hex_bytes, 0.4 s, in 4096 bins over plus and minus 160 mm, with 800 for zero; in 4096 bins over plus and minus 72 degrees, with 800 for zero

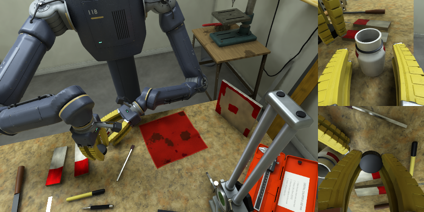R -250 576 340, 0 100 0, -9 0 -100, 35. L -263 613 438, -79 26 -56, -58 0 82, 80. Camera 1549, -5 72 69, 100 7 0

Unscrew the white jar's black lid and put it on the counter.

80983EA63804800970BBB8DC79F4A38007EC7F7467
